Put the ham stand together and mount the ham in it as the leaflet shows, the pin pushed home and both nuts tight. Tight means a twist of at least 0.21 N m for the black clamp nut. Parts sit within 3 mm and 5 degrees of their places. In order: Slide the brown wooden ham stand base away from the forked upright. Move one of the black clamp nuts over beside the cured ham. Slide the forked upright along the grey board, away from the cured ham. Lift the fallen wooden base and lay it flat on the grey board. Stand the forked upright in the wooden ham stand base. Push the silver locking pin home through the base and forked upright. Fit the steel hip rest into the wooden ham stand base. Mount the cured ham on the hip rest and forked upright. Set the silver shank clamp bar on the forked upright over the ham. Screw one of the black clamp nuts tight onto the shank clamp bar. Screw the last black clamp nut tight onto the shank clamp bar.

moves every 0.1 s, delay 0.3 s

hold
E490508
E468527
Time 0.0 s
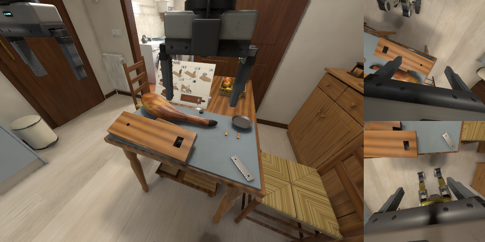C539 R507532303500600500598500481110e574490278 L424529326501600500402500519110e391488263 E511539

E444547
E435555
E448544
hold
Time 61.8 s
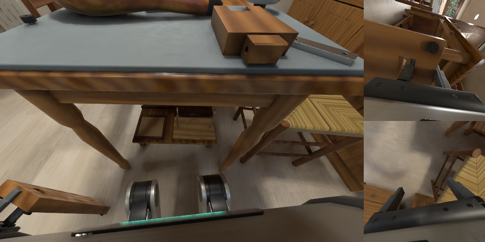C553 R640567279500600500448500586110e624531211 L382609262534501594500400501044e371537217 E495553

R500497500 L500494500
R500494500e500493500 L500490500e499491502
R501491500e500488500 L500486500e500487502
R501488500e500486500 L500483500e500485501
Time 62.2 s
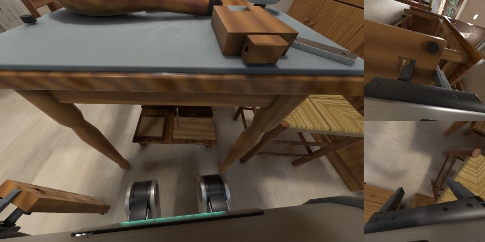C553 R640567279500600500448500586110e624531211 L382609262534500594499400500044e371537217 E495553

R501485500e500486500 L500481500e500482501
R500482500e500484500 L500478500e500480502
R500480500e500483501 L500476500e499478503
R500482500e500484500 L501478501e500479502
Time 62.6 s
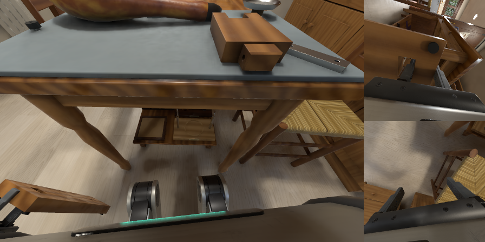C553 R640566279500600500448500586110e624531211 L382608262534500594499400500044e371537218 E495553

R501484500e500484500 L501480500e500482500
R501484500e500483499 L500481500e500482500
R501485499e500484499 L500481500e500482500
R500484499e500484499 L500480500e500481501
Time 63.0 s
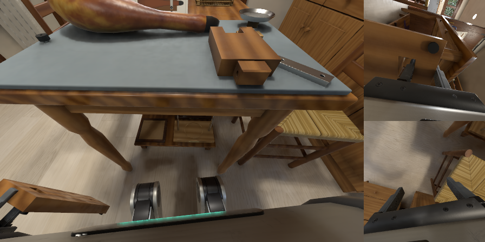C553 R640565279500600500448500586110e624531212 L382606262534500594500400500044e370536219 E495553

R500483500e500483500 L500480500e500481501
R500485500e500484500 L500482500e500483500
R501486500e500485500 L501481500e500483500
R501484500e500484500 L501480500e500481500
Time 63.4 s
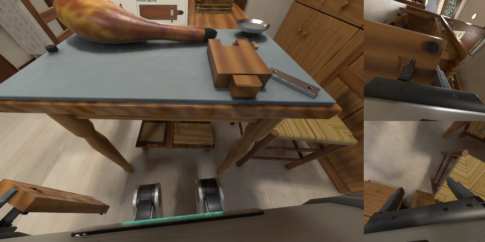C553 R640564279500600500448500586110e624531212 L382606262534500594500400500044e370536219 E495553

R501483500e500482500 L500479500e500480500
R500483500e500481499 L500479500e500481500
R500483500e500482499 L500479500e500480501
R501484500e500483500 L500480500e500481501
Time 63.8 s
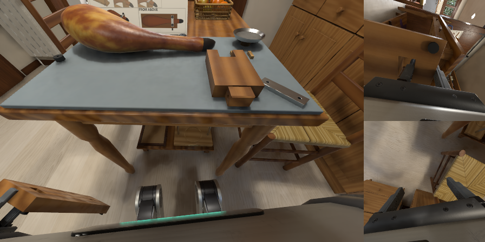C553 R640565279500600500448500586110e624531212 L382607262534500594499400500044e370536219 E495553

R501485500e500484500 L500481500e500483500
R500484500e500484500 L501480500e500481500
R500482500e500482500 L501478500e500480501
R501483499e500482499 L500479500e500481501
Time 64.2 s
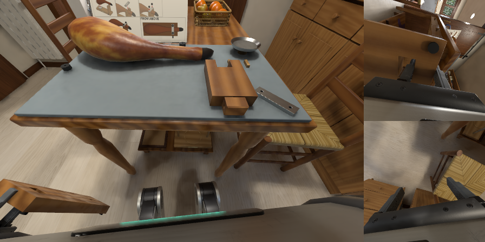C553 R640565279500600500448500586110e624531212 L382606262534500594500400500044e370536219 E495553

R501484499e500484499 L500481500e500482500
R501485500e500484499 L500482500e500483500
R500485500e500484500 L501481500e500483500
R500483500e500484500 L501479500e500481501
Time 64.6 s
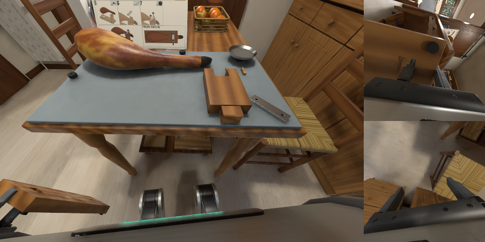C553 R640565279500600500448500586110e624531212 L382606262534500594499400500044e370536219 E495553

R501483500e500483500 L500479500e500480501
R501485500e500483500 L500481500e500482500
R500485500e500483499 L500482500e500483500
R501485500e500484500 L501481500e500483500
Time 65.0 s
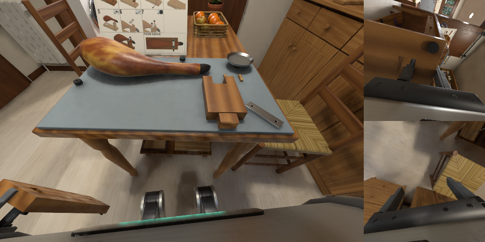C553 R640564279500600500448500586110e624531212 L382606262534500594499400500044e370536219 E495553

R501483500e500484500 L501479500e500481501
R501484500e500483500 L501480500e500481501
R500485500e500484499 L500481500e500482501
R500485499e500485499 L500482500e500483500
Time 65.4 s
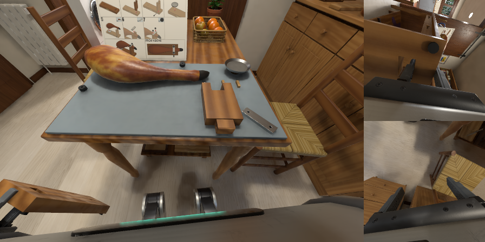C553 R640565279500600500448500586110e624531212 L382607262534500594500400500044e370536218 E495553

R501484499e500485500 L500480500e500481501
R501485500e500484500 L501481500e500482501
R501486500e500485500 L501482500e500483501
R501486500e500486500 L500482500e500484500
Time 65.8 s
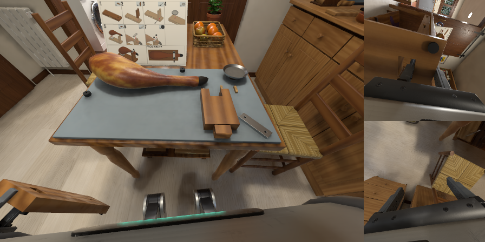C553 R640564279500600500448500586110e624531212 L382607262534500594500400500044e370536219 E495553

R501485500e500485500 L500481500e500482500
R500484500e500483500 L500480500e500481500
R500484500e500483499 L501480500e500481500
R501483499e500482499 L501479500e500480501
